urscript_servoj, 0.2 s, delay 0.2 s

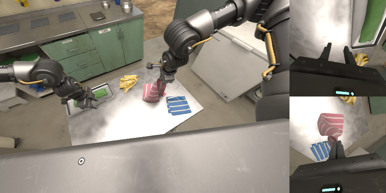R joints 109 20 -114 128 -70 -16 103, 479 -140 1088, 36 2 -93, 93 4 36, 2. L joints 92 47 -115 125 -59 -14 75, 420 264 974, 8 -17 -98, 100 3 8, 40. Torso joints 856. Base. Head -7 60. Camera 115 5 1535, 49 -7 -87, -12 -99 1
servoj([1.9081, 0.3525, -1.9841, 2.2426, -1.2251, -0.2860, 1.8043]) # right
rq_move(251) # right
servoj([1.6121, 0.8130, -2.0079, 2.1869, -1.0314, -0.2410, 1.3150]) # left
rq_move(162) # left
set_torso([0.856])
set_base([0.000, 0.000, 0.0000])
set_head([-0.1216, 1.0503])

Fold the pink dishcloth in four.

servoj([1.8299, 0.4384, -1.9908, 2.1208, -1.1365, -0.3698, 1.4633]) # right
rq_move(255) # right
servoj([1.6074, 0.7232, -1.9859, 2.1915, -1.0546, -0.2460, 1.4608]) # left
set_base([0.000, 0.000, -0.0005])
